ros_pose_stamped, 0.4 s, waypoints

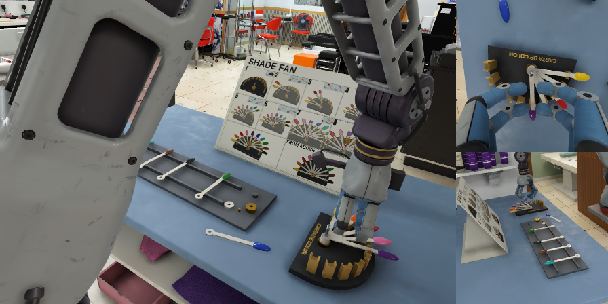R 748 -199 69, 0 0 -100, 98 18 0, 13, tips 18 -15 130, 18 15 131, -18 14 131, -18 -15 131. Base. Camera 267 -215 437, 76 45 -48, 54 -84 6
pose: {position: {x: 0.7475, y: -0.1991, z: 0.0690}, orientation: {x: 0.640, y: 0.768, z: -0.001, w: 0.002}}
gripper: {position: 0.0135}
thumb: {thumb_x: 0.0184, thumb_y: -0.0148, thumb_z: 0.1301}
index: {index_x: 0.0184, index_y: 0.0147, index_z: 0.1306}
middle: {middle_x: -0.0184, middle_y: 0.0142, middle_z: 0.1306}
ring: {ring_x: -0.0184, ring_y: -0.0149, ring_z: 0.1309}
base: {forward: 0.0000, left: 0.0000, turn_left: 0.000}

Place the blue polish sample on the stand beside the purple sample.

pose: {position: {x: 0.7475, y: -0.1991, z: 0.0810}, orientation: {x: 0.643, y: 0.766, z: -0.001, w: 0.001}}
gripper: {position: 0.0138}
thumb: {thumb_x: 0.0184, thumb_y: -0.0149, thumb_z: 0.1301}
index: {index_x: 0.0184, index_y: 0.0153, index_z: 0.1306}
middle: {middle_x: -0.0184, middle_y: 0.0145, middle_z: 0.1306}
ring: {ring_x: -0.0184, ring_y: -0.0150, ring_z: 0.1308}
